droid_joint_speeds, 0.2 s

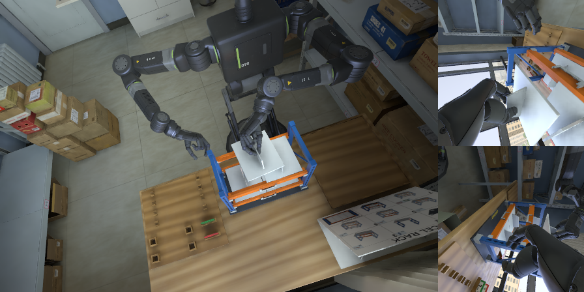R joints 91 110 -108 127 130 -30 -125, 341 -363 174, 77 0 -64, 0 100 0, 32, tips 15 23 124, 24 70 126, 6 70 125, -10 40 66, -21 39 59. L joints 92 10 -81 103 47 -61 -6, 478 -147 321, 76 0 -65, 1 100 1, 0, tips 16 -41 124, 23 -56 125, 7 -55 125, -10 -43 56, -22 -42 51. Torso joints 366. Base. Camera 811 -237 1069, -47 -4 -88, 28 94 -19

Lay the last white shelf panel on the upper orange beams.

[-0.01, -0.01, 0.00, 0.00, -0.01, 0.01, 0.01, 0.67, 0.000, 0.000, 0.000, 0.000, 0.000, 0.000, 0.000, 0.000, 0.000, 0.000, 0.000, 0.000, 0.000, 0.000, 0.000, -0.14, -0.52, -0.23, -0.36, -0.37, 0.04, 0.28, 1.00, 0.000, 0.000, 0.000, 0.000, 0.000, 0.000, 0.000, 0.000, 0.000, 0.000, 0.000, 0.000, 0.000, 0.000, 0.000, 0.002, 0.000, 0.000, 0.00]
